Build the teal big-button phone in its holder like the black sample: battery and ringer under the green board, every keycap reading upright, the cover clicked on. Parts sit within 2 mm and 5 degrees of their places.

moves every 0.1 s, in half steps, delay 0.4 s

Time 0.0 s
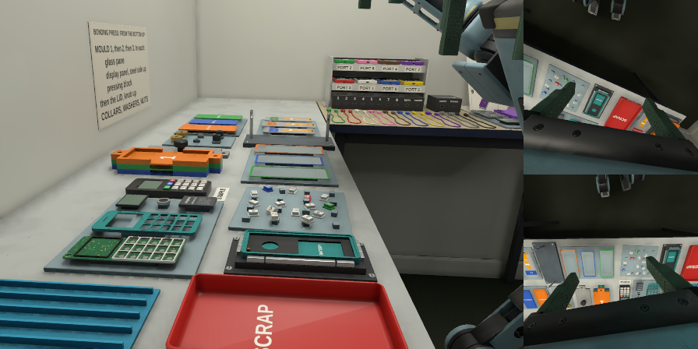C518 R547487431499600501516501401110e563457502 L557505362500600501516501401110e592465295

hold
B503498495
B511493481
B521486463
B529479448
B534475438
B536474435
B534476438
B529480448
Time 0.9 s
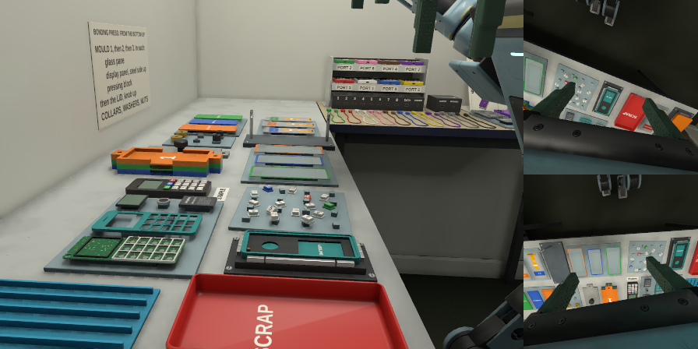C518 R543487441499600501508501400110e563457509 L548505372500600501509501400110e581465301

B520486463
B510493482
hold
hold
hold
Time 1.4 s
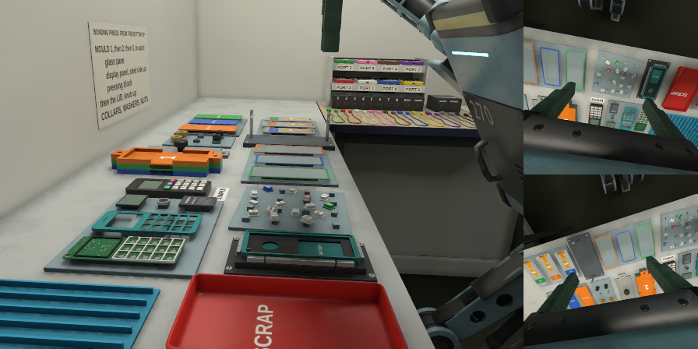C518 R532487476500600501487500401110e568457537 L522505407500600500487500401110e539465330

hold
hold
hold
hold
L483510494500516500460
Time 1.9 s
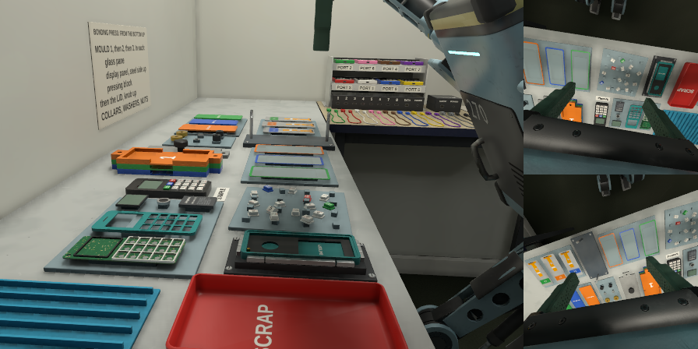C518 R533487478500600501485501401110e569457541 L521505409500600501485501401110e534465335

L463524490500536500460
L440542483500556500460
L422556477500572500472
L417568475500578500500e482556492
L417578475500580500500e485550493
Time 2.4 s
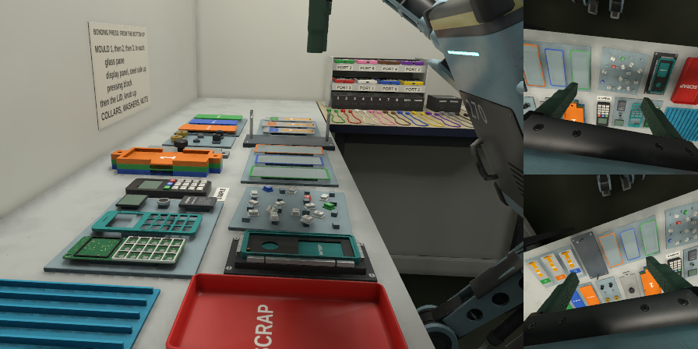C518 R533487479500600501485501401110e569457541 L519506409500600500477500403096e534466335

L416588477499580502500e486550496
L414596476501580503500
L414606476501580503500
L417608475499578502500
L434594481499564502500
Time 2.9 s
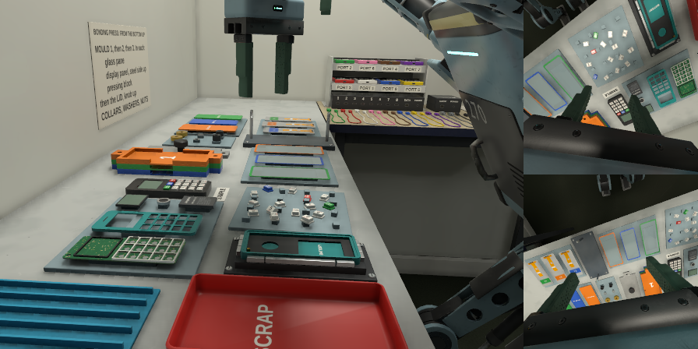C518 R533487479500600501485501401110e569457541 L498523403501600500422501437061e529479333

L451572486499548502500
L474538495501526503500e497510505
Le499498502
hold
L500502500
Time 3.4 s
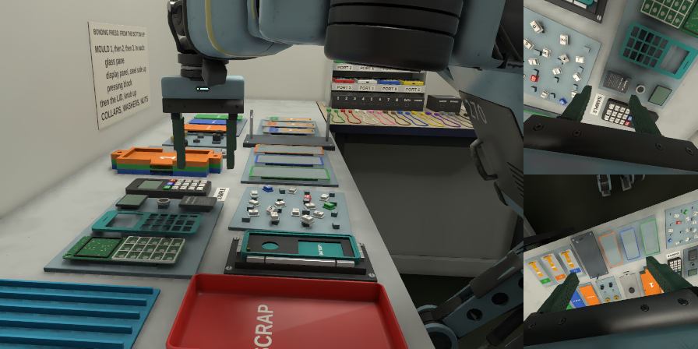C518 R533487479500600501485501401110e569457541 L479550397501600500400501498061e525495335

L498504499500500500500
L502530496499500497500
L504552495
L503544497
L501522498
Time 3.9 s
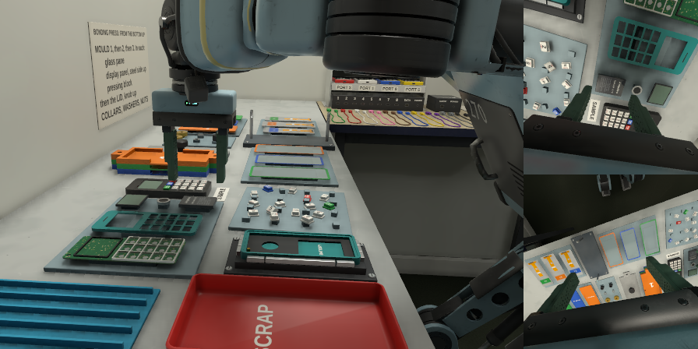C518 R533487479500600501485501401110e569456541 L476553396500600500400500505061e524496336

L500508500
hold
hold
hold
L500498500500500500485
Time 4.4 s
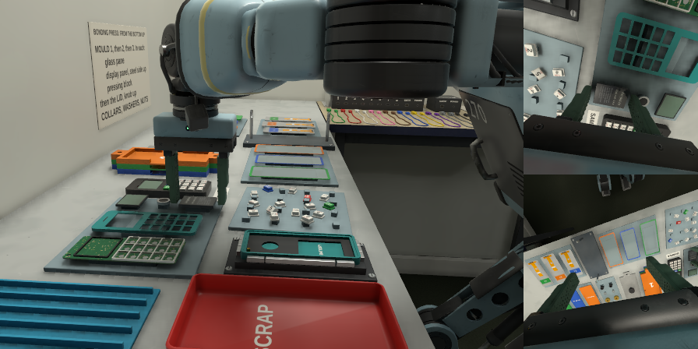C518 R533487479500600501485501401110e569456541 L477561395501600500400501505061e524501336

hold
hold
hold
L500494500
L500482500
L510470492
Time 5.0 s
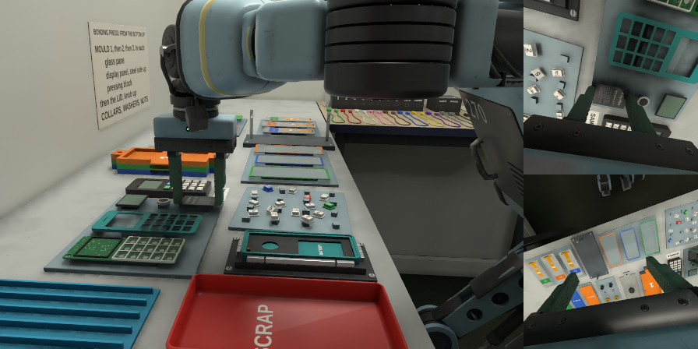C518 R533487479500600501485501401110e569456541 L477561395501600500400501505051e524501336

L530466474
L556470451e534478436
L579478429497500501500
L593486417
L597496415497502501500
L598502413
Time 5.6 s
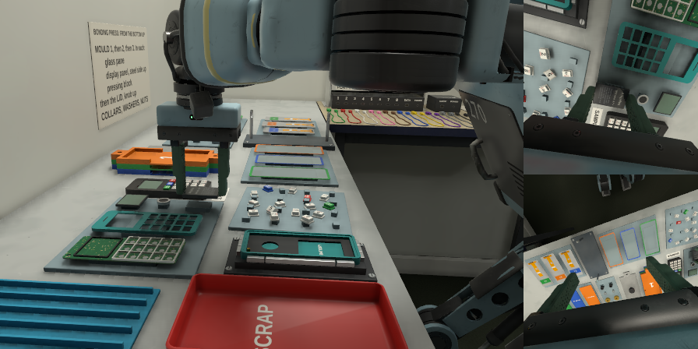C518 R533487479500600501485501401110e569456541 L480556393501600500400501505051e526499332

L599508414498500499500
L588514424498500499500
L567522441
L542522462498500499500
L518512484
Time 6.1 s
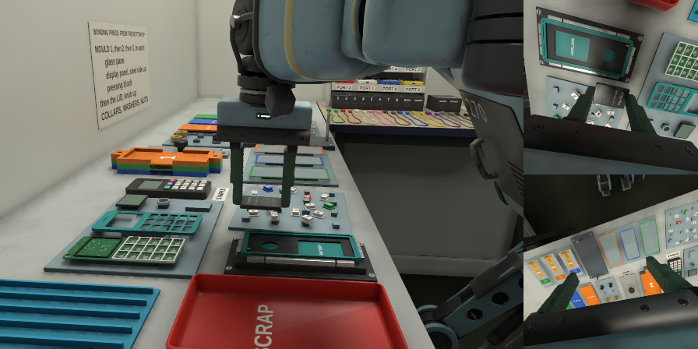C518 R533487479500600501485501401110e569456542 L503553372498600498400499506051e544498308

hold
hold
L497510501
L497518503499500502500
L497516501
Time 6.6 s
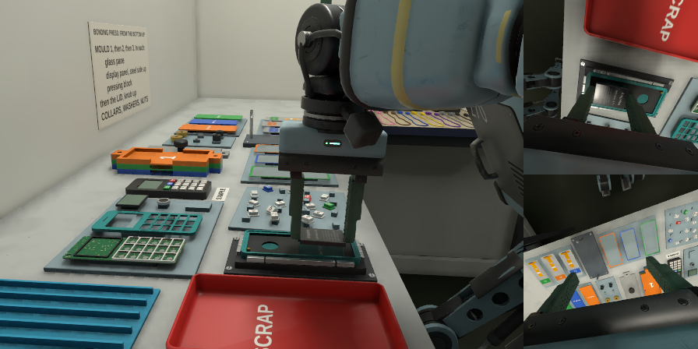C518 R533487478500600501485501401110e569456542 L518557359498600497400498506051e560500296

L499508502
L503502503
L505500504
L504500502503500499500
L500502500503500497500
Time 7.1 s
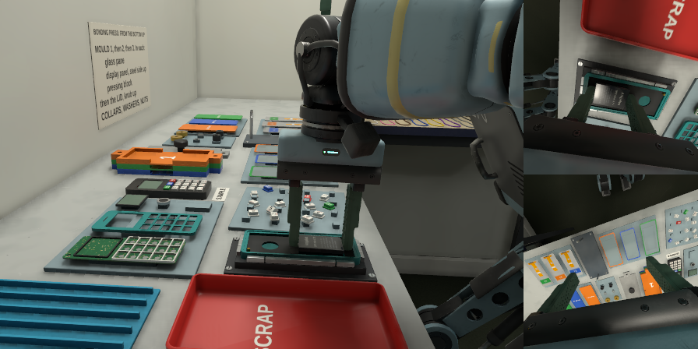C518 R533487479500600501485501401110e569456541 L518560360498600497400498506051e560501296

L500502500504500495500
L500502500503500497500
L500502500503500499500
hold
hold
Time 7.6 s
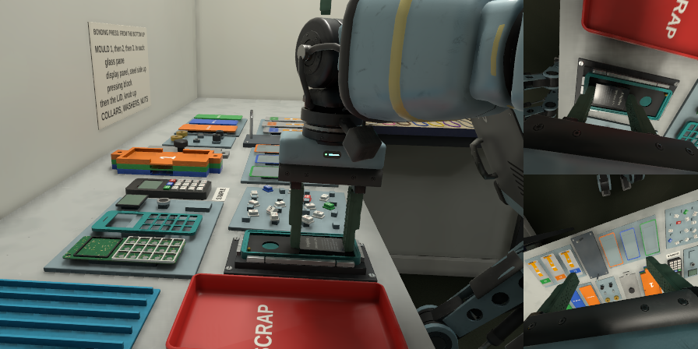C518 R533487478500600501485501401110e569456541 L518560360499600498400499506051e560501296

L500504500
L500508500
L500512500
L500514500
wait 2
L500508500
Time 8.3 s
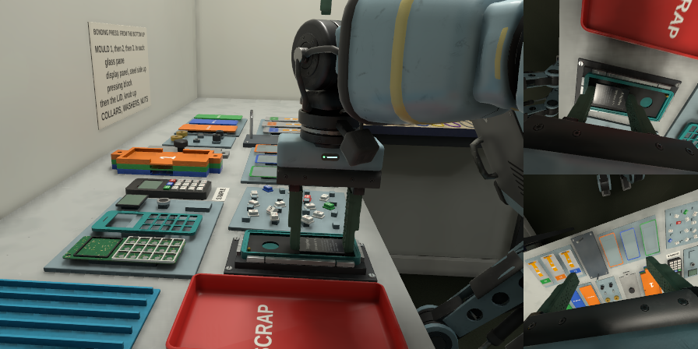C518 R533487479500600501485501401110e569456541 L518560360500600500400500506051e560502296

L500504500
L500502500
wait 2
L500506500
L500508500
L500512500
L500516500
L500518500
L500520500
L500522500
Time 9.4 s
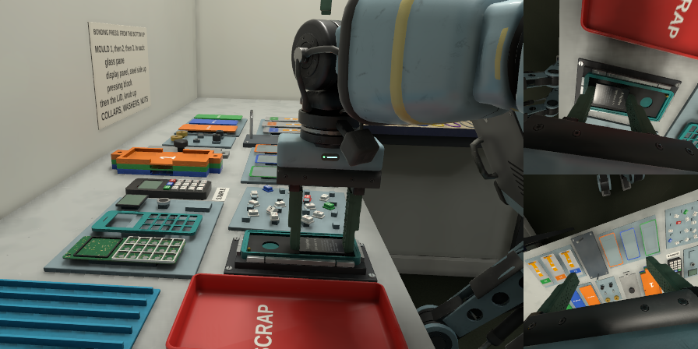C518 R533487479500600501485501401110e569456541 L518560360500600500400500506051e560502296

L500520500
L500512500e501498498
L500504500e500494500
hold
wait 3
L500500500
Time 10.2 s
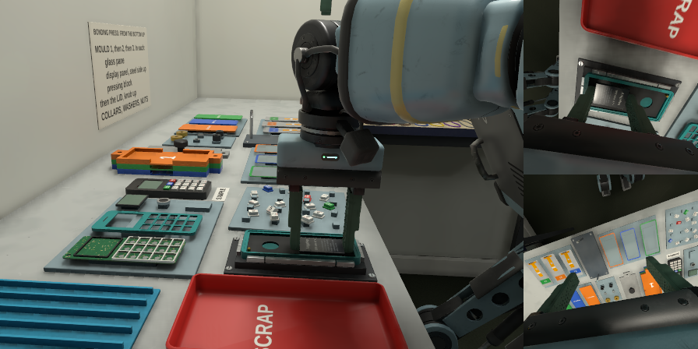C518 R533487479500600501485501401110e569457541 L518560360500600500400500506051e560501296

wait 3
L500500500500500500510
L500500500500500500503
hold
L500502500
hold
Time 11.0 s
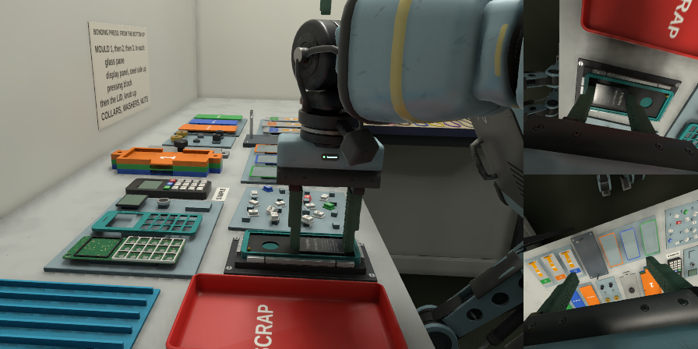C518 R533487479500600501485501401110e569456541 L518560360500600500400500506051e560501296

L500496500
L497486501
L482474511
L461466526
L435468545501502498500
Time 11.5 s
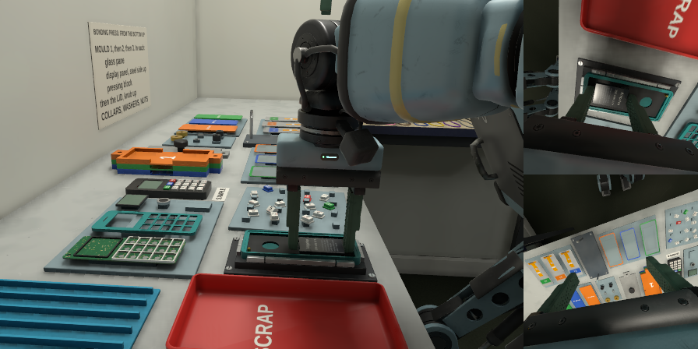C518 R533487479500600501485501401110e569456541 L518560360500600500400500506054e560501296

L411476558
L401486567500504500500e415484573
L398494568
L398498568
L397504569500502500500
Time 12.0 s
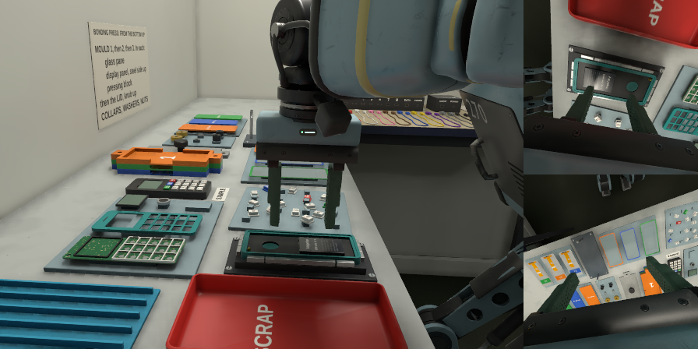C518 R533487478500600501485501401110e569456541 L510554365500600500400500506054e552499301

L397510569500504500500e436502600
L398516568e446504603
L415526555501502503500e458512591
L437534541e471518572
L464528521e485514542
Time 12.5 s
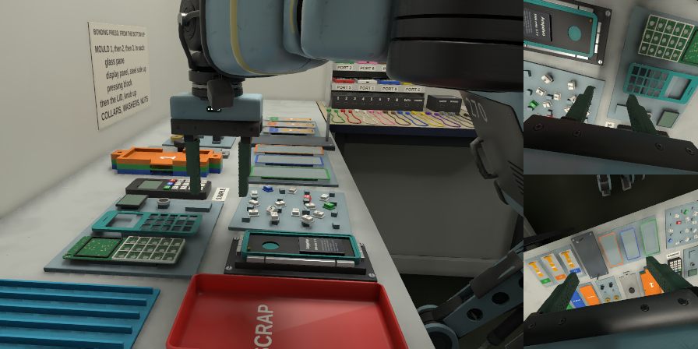C518 R533487479500600501485501401110e569456542 L483552383502600500400502509054e531497323

L486514507e495502515
Le500498500
hold
L500500500500500500475
hold
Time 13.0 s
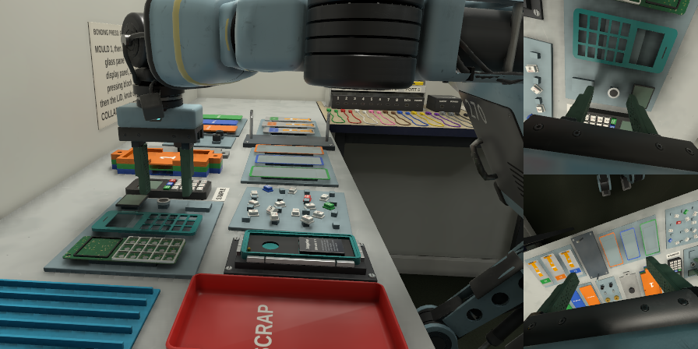C518 R533487479500600501485501401110e569456541 L464559396502600500401502510054e521500345

hold
hold
hold
L500504500
L498508499499502502500
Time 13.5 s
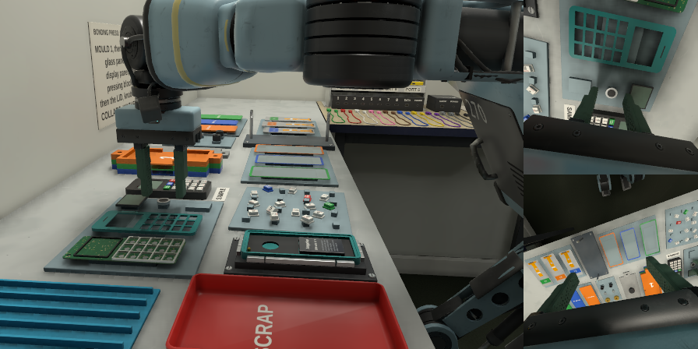C518 R533487479500600501485501401110e569456541 L464559396501600500401501510034e521500345

L498512499
L498512499500500500500
L500508500
hold
hold
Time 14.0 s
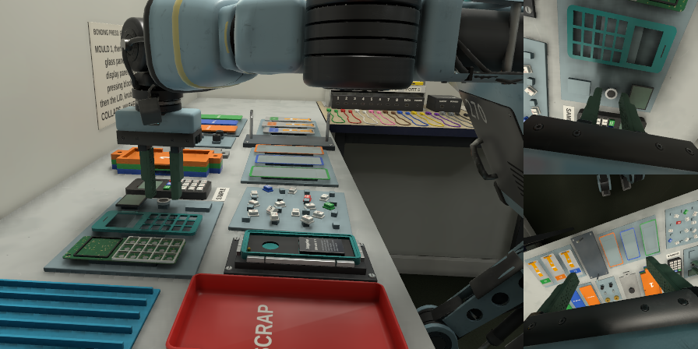C518 R533487479500600501485501401110e569456541 L464560396500600500401500511029e521500345

hold
L500500500500500500484
hold
hold
hold
L500496500
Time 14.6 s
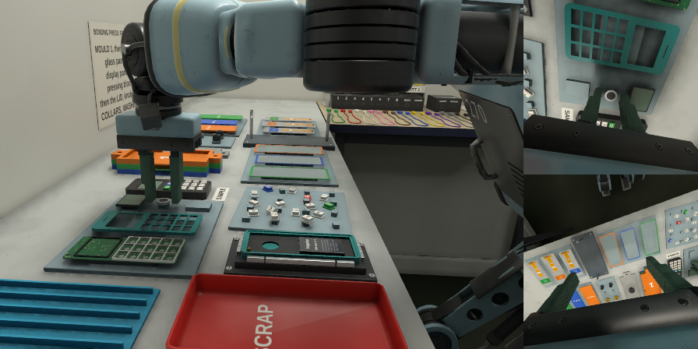C518 R533487479500600501485501401110e569456541 L464561396501600500401501511029e521501345

L500484500500500500494
L507472494
L525466479
L547468456504498500500
L572476434507496499500
L587486421508496497500e558496388
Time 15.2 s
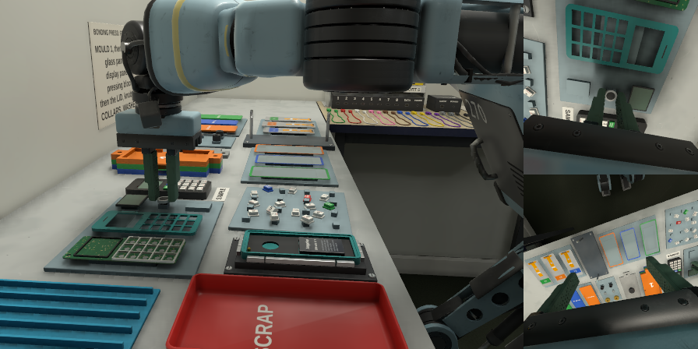C518 R533487479500600501485501401110e569456541 L464560396501600500401501511018e521500345

L592494419508498497500e571494390
L594502420507498499500
L595510418507496499500
L588522424506496496500
L568530439506498496500
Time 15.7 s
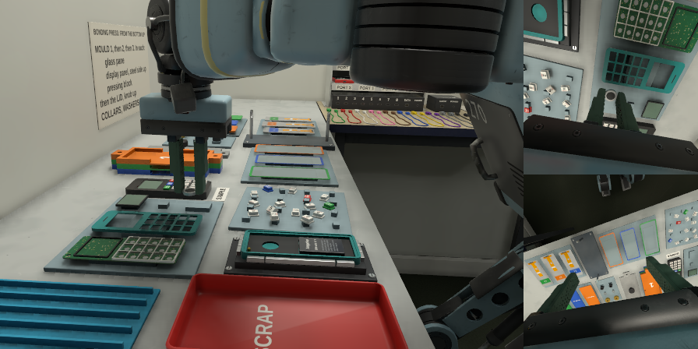C518 R533487478500600501485501401110e569457541 L478553383500600504400500509018e530498324

L547532460
L522520481
L506506496500500500500
L500500500
hold
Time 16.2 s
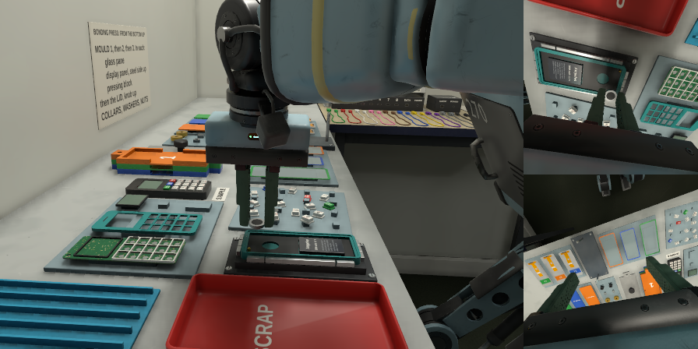C518 R533487478500600501485501401110e569456541 L501556363501599510400500506018e552501301

L500502500
L500506500
L501510498
L499506497
L500502496
L499502497496500500500
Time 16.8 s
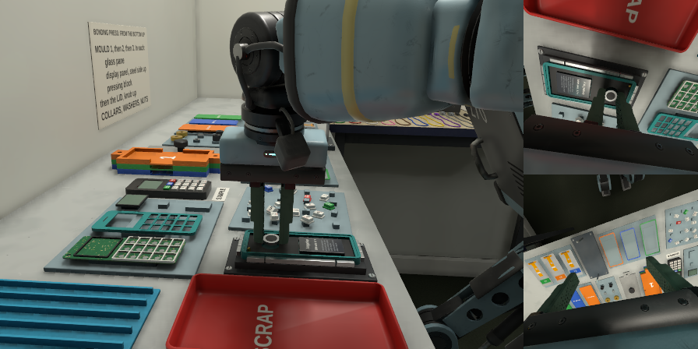C518 R533487479500600501485501401110e569456541 L504559361501599511400500506018e555502299

L500504500488500501500
L501504503484500501500
L501504503485500500500
hold
hold
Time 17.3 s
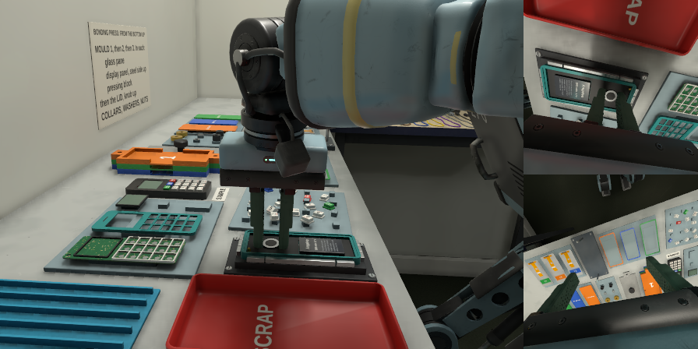C518 R533487479500600501485501401110e569456541 L504560360501600510400500506018e555502299

L501502498500500500500
hold
L501502498500500500510
L500502500500500500507
hold
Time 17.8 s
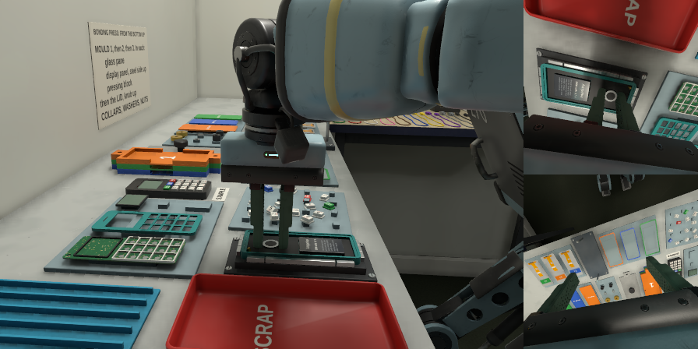C518 R533487479500600501485501401110e569456541 L504560361500600500400500506018e552502301

L500502500
L500498500
L500484500
L500476500
hold
L500496500
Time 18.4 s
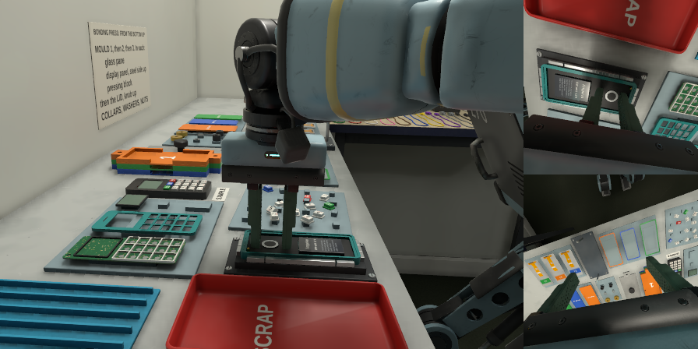C518 R533487479500600501485501401110e569456541 L504560361500600500400500506025e552502301

hold
hold
L480488500500522500538
L457476498500546500500e480486515
L435478497500568500500e469486525
L422486497500584500500e460490534
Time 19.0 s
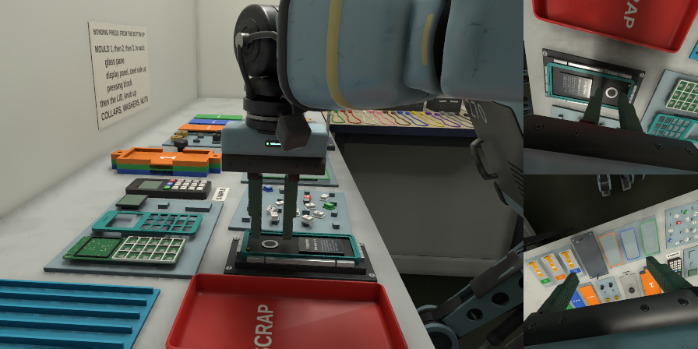C518 R533487479500600501485501401110e569456541 L504557361500600500400500506025e552501301

L416492496500592500500
L416496496500592500500
L416504496500592500500
L416508496501590503500
L421514494501586503500e460504548
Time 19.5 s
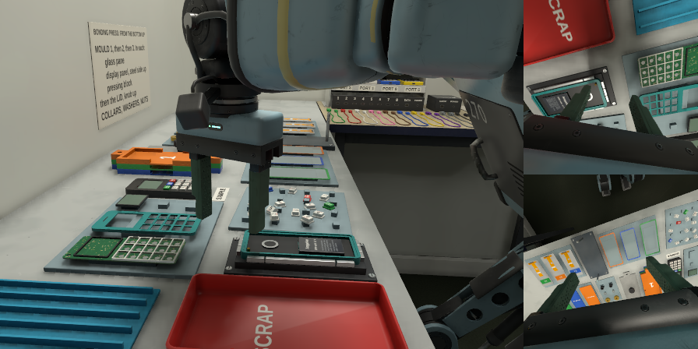C518 R533487479500600501485501401110e569456541 L489553360501600500418501558063e546499306

L434526496499574502500e466504546
L448532498499558502500
L470524499500534500500
L490510498500512500500
hold
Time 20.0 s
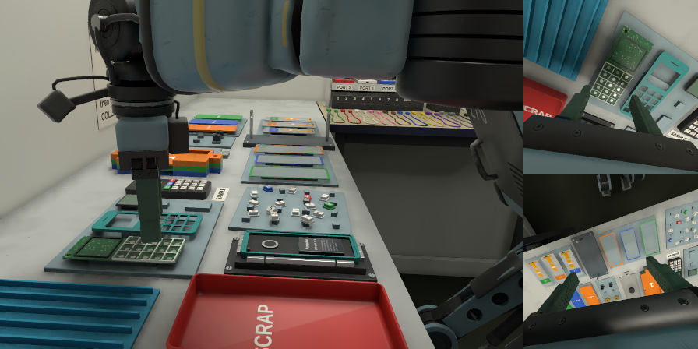C518 R533487479500600501485501401110e569457541 L467555358501600500486500599063e534500318

hold
L500500500
hold
hold
L500506500
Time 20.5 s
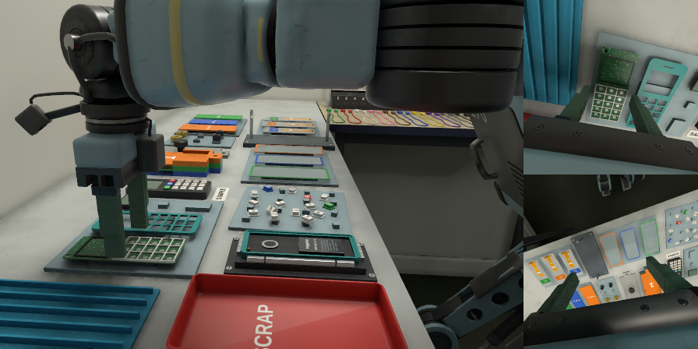C518 R533487479500600501485501401110e569456541 L462559358501600500507500600063e530501324

L498510499497500501500
L498512499
L500510500
L500506500
L500502500
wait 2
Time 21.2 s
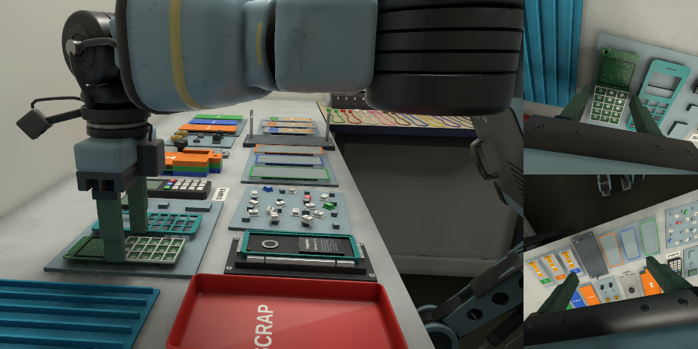C518 R533487479500600501485501401110e569456541 L462561358501600499506501600063e530502324

L500500500500500500487
hold
hold
hold
L500494500
L500482500
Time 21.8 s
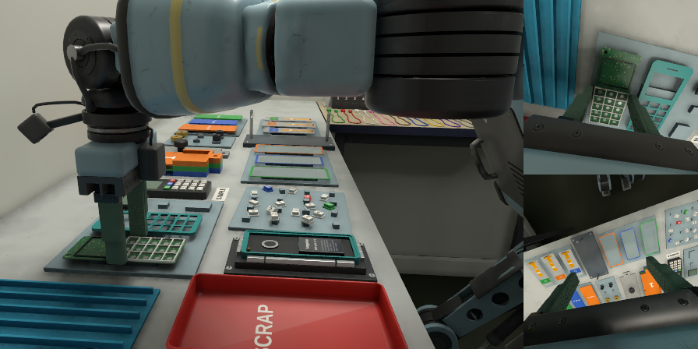C518 R533487479500600501485501401110e569456541 L462561358501600499506501600054e530502324

L513472500
L526472501
L520486500
hold
hold
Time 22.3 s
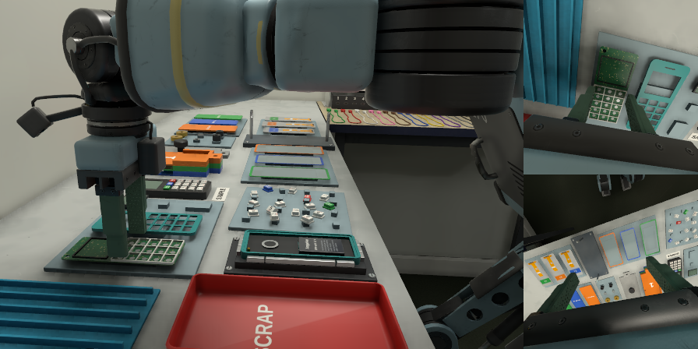C518 R533487479500600501485501401110e569456541 L462559358501600499506501600050e530501324

L494496499500500500515
L487494499
L484506497
L484524497
L490522498
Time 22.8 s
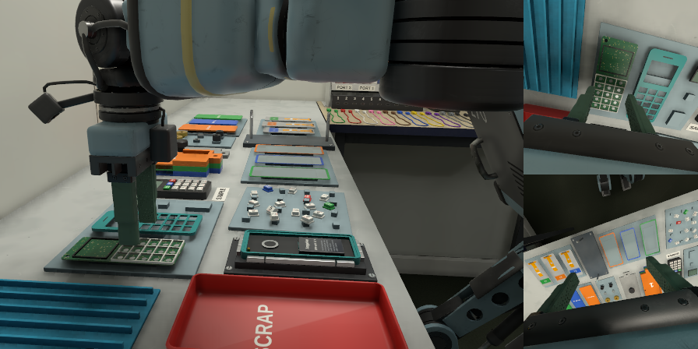C518 R533487479500600501485501401110e569456541 L465556358501600499506501600050e532500321

L496508500
hold
hold
L500510500501500498500
L501520498
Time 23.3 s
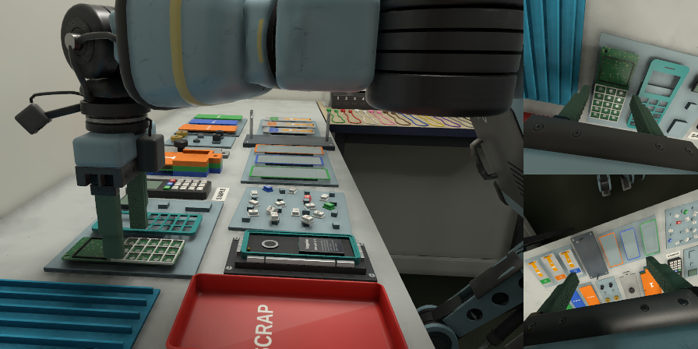C518 R533487479500600501485501401110e569456541 L462559358501600499506501600065e530501324

L501516498
hold
hold
L500500500500500500485
hold
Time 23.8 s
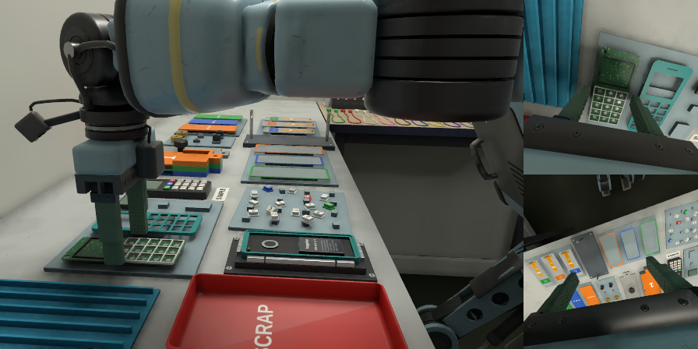C518 R533487479500600501485501401110e569456541 L462561357501600499506501600065e530502324

hold
hold
L500498500
L500488500
L500480500
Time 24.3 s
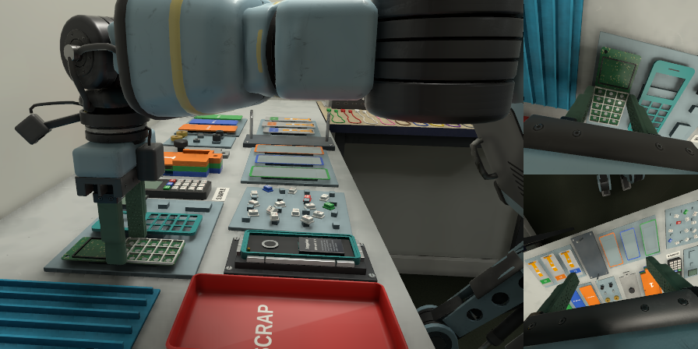C518 R533487479500600501485501401110e569456541 L462561357501600499506501600054e530503324

L500484500
hold
hold
L499502497502500501515
L499504497501500503500
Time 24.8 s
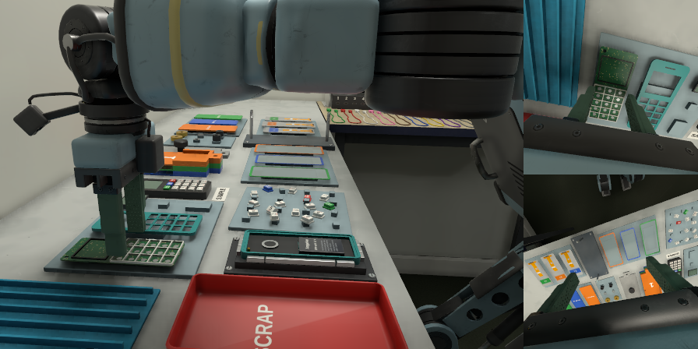C518 R533487479500600501485501401110e569456541 L462559357501600499506501600050e530502324

hold
hold
hold
hold
hold
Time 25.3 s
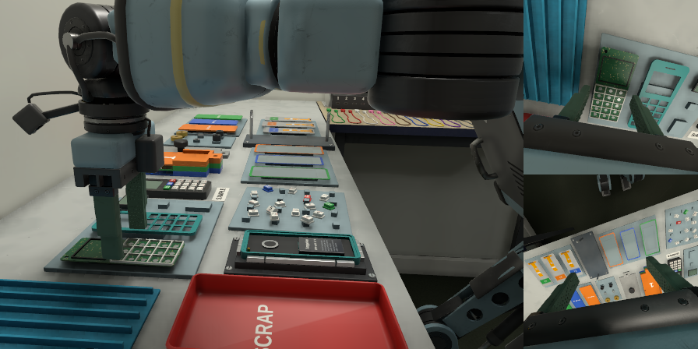C518 R533487479500600501485501401110e569456541 L462559357500600499506501600065e531502323

L501512498
L501520498
L501516498
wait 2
L499500502
L497500501500500500485
hold
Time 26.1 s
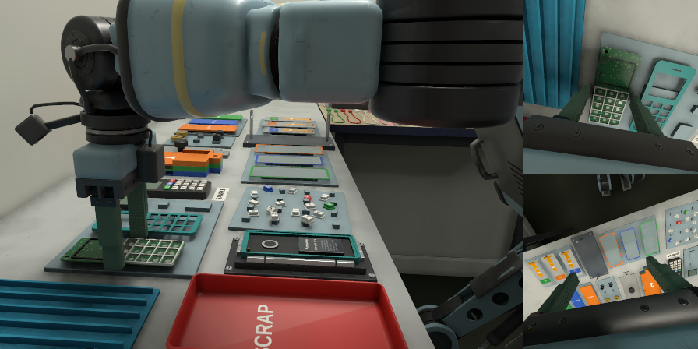C518 R533487479500600501485501401110e569456541 L462562357500600499506501600065e531503323

L500500500
hold
L501498498
L500488500
L500478500
L500482500
